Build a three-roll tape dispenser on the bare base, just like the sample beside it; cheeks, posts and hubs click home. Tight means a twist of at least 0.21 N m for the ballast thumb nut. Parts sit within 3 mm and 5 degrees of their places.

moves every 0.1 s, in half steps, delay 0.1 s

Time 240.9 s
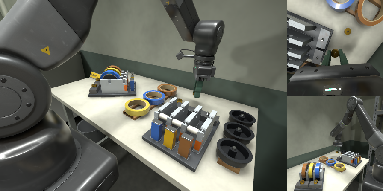C528 R556564366500600500511500599026e496440337

R517476414500440500500
R515502425500448500500
R510528446499462498500
R504544465497474500500
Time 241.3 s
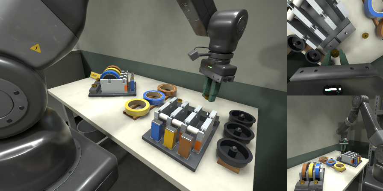C528 R559563350500600500474499596026e498438329

R501540484
R500528493500496500500
R498512497
hold
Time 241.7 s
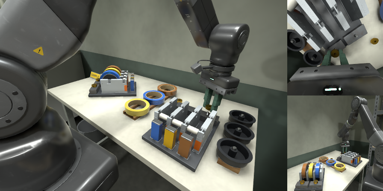C528 R560570348499600500468500595026e502441330

hold
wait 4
R497500502
hold
hold
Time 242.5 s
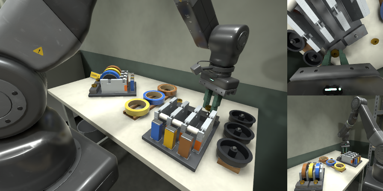C528 R559570348500600500468500595026e502441331

hold
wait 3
R497504500
R497512500
R498514501
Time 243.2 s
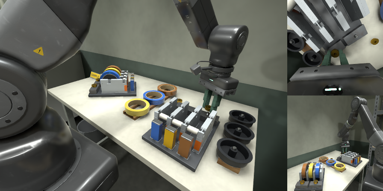C528 R559571348500600500468500595026e503442331

R499510498
R497508500
R496508498
R497506500
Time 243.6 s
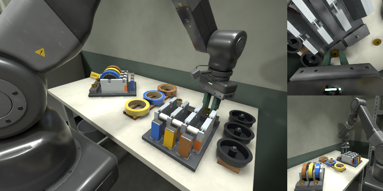C528 R559574348500600500468500595026e504443332

hold
hold
R497502500502546499500
R497502500502592499500
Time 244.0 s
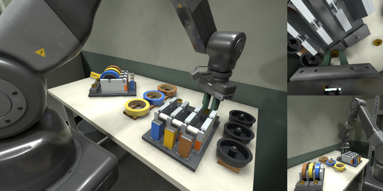C528 R559574348500600500480500598025e504443332

R499502498500610500500
R499502498500612500500
R498502497500612500500
R498502497500614500500
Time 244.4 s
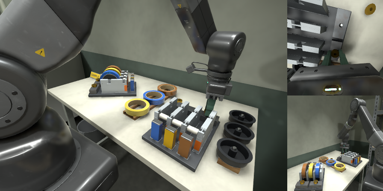C528 R559574349500600500557500582025e504443332

R498500497500614500500
R496500498500614500500
R496500498500612500500
R496500498500612500500
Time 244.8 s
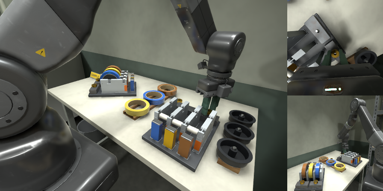C528 R560574349500600500599500513025e504443332

R498500497500614500500
R498500497500614500500
R496500498500614500500
R496500498500614500500
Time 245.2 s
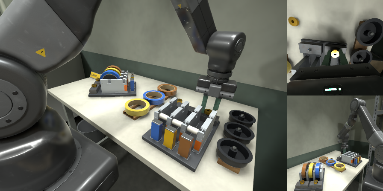C528 R560574349500600500577500436025e504443332

R496500498500612500500
R496500498500612500500
R496500498500614500500
R496500498500614500500
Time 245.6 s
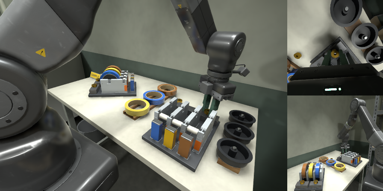C528 R560574348500600500505500400025e504443332

R496500498500614500500
R496500498500614500500
R496500498500614500500
R496500498500612500500
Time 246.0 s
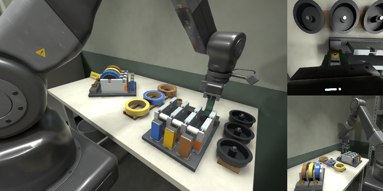C528 R560574348500600500429500429025e504443332

R496500498500612500500
R496500498500614500500
R497500500500614500500
R497500500500612500500
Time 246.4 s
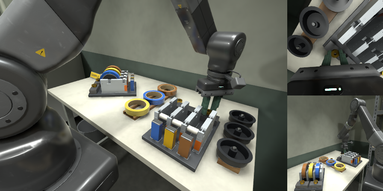C528 R560574348500600500400500505025e504443332

R497500500500612500500
R497500500500606500510
R497500500500566500500
R497500500500524500500
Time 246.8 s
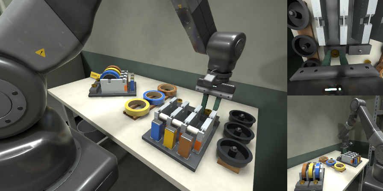C528 R559575348500600500426500567025e504443332

hold
R499498498500492500500
R499496498500456500500
R497498500502418499500
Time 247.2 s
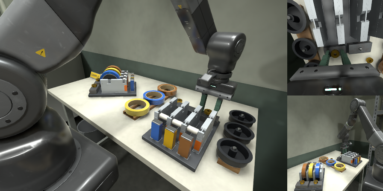C528 R560575348500600500419500559035e504443332

R497498500502398499500
R497498500499394498500
R499498498499394498500
R497498500500394500500
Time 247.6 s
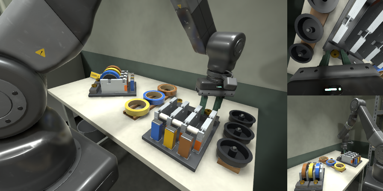C528 R559575348500600500401500486035e504443332

R497498500500394500500
R497498500500394500500
R497498500500394500500
R499498498500394500500
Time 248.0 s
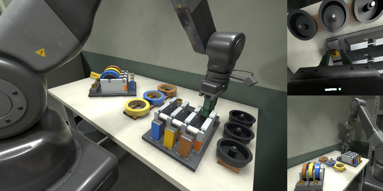C528 R559575348500600500440500420035e504443332

R499498498500394500500
R497500500500394500500
R497500500500394500500
R497498500499394498500
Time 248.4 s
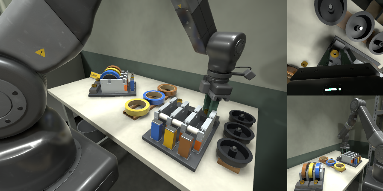C528 R559575348500600500514500401035e504443332

R499498498499394498500
R497498500500394500500
R498498501500394500500
R498498501500394500500
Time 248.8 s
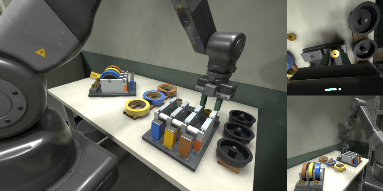C528 R559575348500600500580500440035e504443332

R497498500500394500500
R499498498500396500500
R499498498499394498500
R497500500499394498500
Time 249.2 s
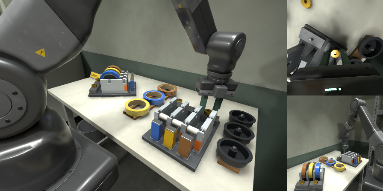C528 R560575348500600500599500514035e504443332

R497500500500394500500
R499498498500394500500
R499498498500394500500
R497498500500394500500
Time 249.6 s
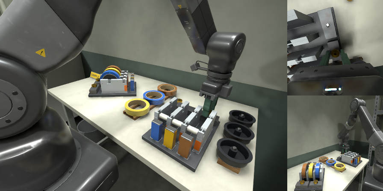C528 R560575348500600500560500580035e504443332

R497498500500394500500
R497498500500402500500
R497498500500438500500
hold
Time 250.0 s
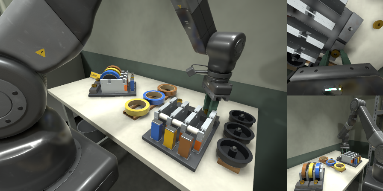C528 R559575348500600500499500600035e504443332

R497498500502496499500
R497498500502500499465
hold
hold
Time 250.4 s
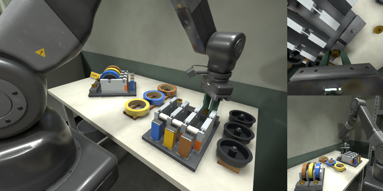C528 R559575348500600500497500600032e504443332

hold
hold
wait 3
R499498498500544500500
R499498498500588500500
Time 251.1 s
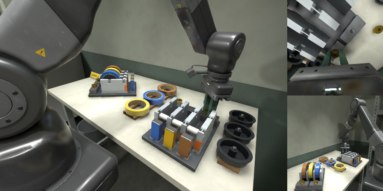C528 R559575348500600500509500600025e504443332

R499498498500604500500
R499498498500606500500
R499498498500608500500
R498498497500608500500
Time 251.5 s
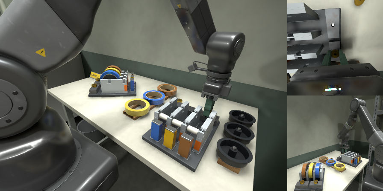C528 R559575349500600500576500565025e504443332

R498498497500606500500
R498498497500606500500
R498498497500606500500
R498498497501608502500
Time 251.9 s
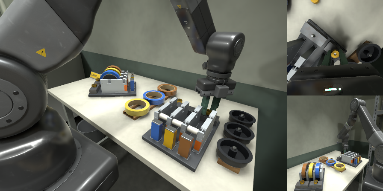C528 R560575349500600500600499492025e504443332

R498498497501608502500
R496498495500606500500
R495498496500606500500
R495498496500608500500
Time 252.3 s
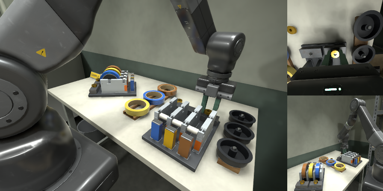C528 R560575349500600500565500424025e504443332

R495498496500608500500
R495498496501606502500
R496498498500606500500
R496498498500608500500
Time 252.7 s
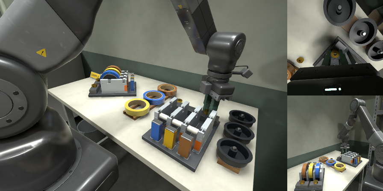C528 R560575348500600500492500400025e504443332

R494498499502608499500
R494498499502608499500
R494498499502606499500
R494498499502606499500
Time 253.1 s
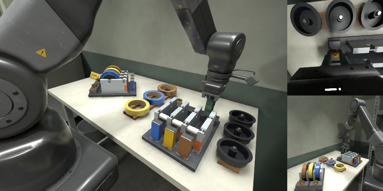C528 R560575348500600500424500435025e504443332

R494498499502606499500
R496498501502608499500
R497498500502608499500
R497496500502606499500
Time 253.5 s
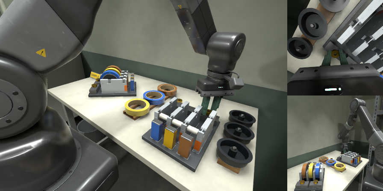C528 R560575348500600500400500508025e504443332

R497496500502606499500
R497496500502600499510
R497496500502564499500
hold
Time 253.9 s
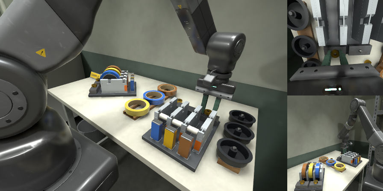C528 R559575348500600500426500568025e504443332

hold
R497498500500492500500
R498500501500456500500
R498500501500418500500
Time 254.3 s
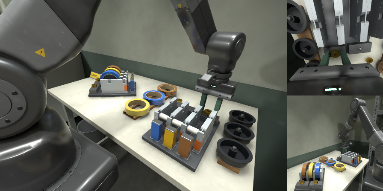C528 R559575348500600500419500559035e504443332

R497498500500398500500
R497498500500394500500
R499498498500394500500
R499498498500394500500
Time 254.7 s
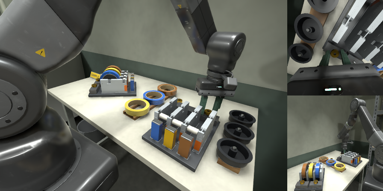C528 R559575348500600500401500486035e504443332

R497498500502394499500
R497498500502394499500
R497498500499394498500
R499498498499394498500
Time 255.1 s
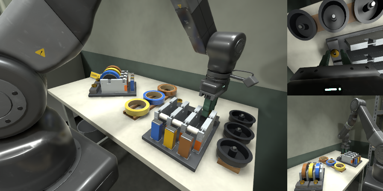C528 R559575348500600500440500420035e504443332

R497498500500394500500
R499498498500394500500
R498498501500394500500
R497500500500394500500
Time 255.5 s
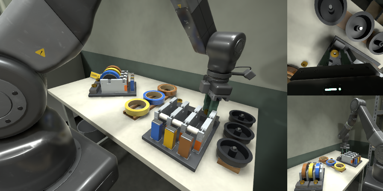C528 R559575348500600500514500401035e504443332

R497500500500394500500
R499498498499394498500
R497498500499394498500
R497498500500394500500
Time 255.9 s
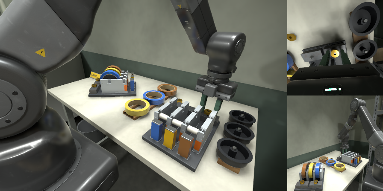C528 R559575348500600500580500440035e504443332

R497498500500394500500
R499498498500394500500
R497498500500394500500
R497498500499396498500
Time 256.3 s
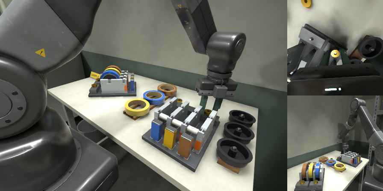C528 R559575348500600500599500515035e504443332

R497498500499396498500
R497498500500394500500
R499498498500394500500
R499498498500394500500
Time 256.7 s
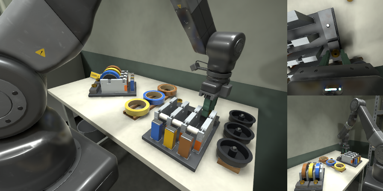C528 R559575348500600500560500580035e504443332

R497498500500394500500
R498500501500402500500
R498500501500438500500
R499498498502476499500
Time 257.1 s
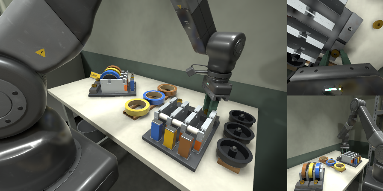C528 R559575348500600500499500600035e504443332

hold
R497498500500500500465
hold
hold
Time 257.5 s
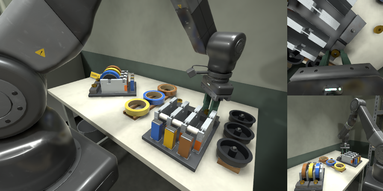C528 R559575348500600500497500600035e504443332

hold
hold
hold
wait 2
R499498498500544500500
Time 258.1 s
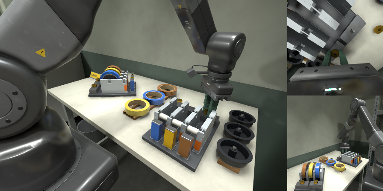C528 R559575348500600500497500600025e504443332

R499498498500588500500
R499498498500604500500
R499498498500606500500
R498498497500606500500
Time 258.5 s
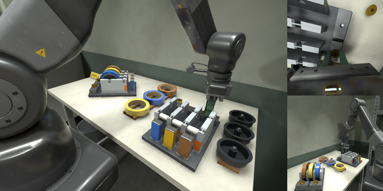C528 R559575349500600500554500584025e504443332

R498498497500606500500
R498498497500606500500
R496498498500606500500
R496498498500606500500
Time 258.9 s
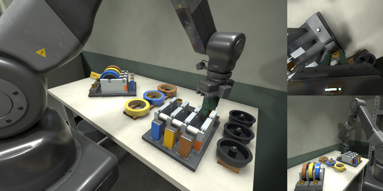C528 R560575349500600500598500521025e504443332

R496498498500606500500
R496498498500606500500
R496496498500606500500
R496496498500606500500
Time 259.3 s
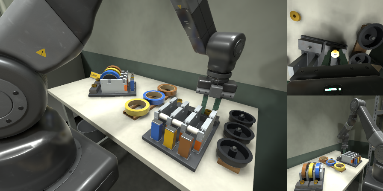C528 R560575349500600500584500446025e504443332

R496496498500606500500
R496496498500606500500
R496496498500606500500
R496496498500606500500
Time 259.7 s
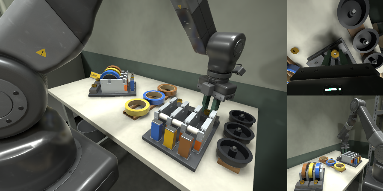C528 R560575348500600500521500402025e504443332

R496496498500606500500
R496496498500606500500
R496496498500606500500
R496496498500606500500
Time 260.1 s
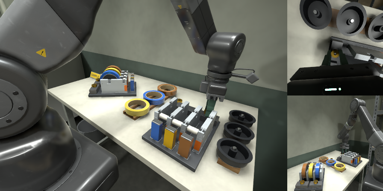C528 R560575348500600500446500416025e504443332

R496496498500606500500
R496496498500606500500
R497496500500606500500
R497496500500606500500
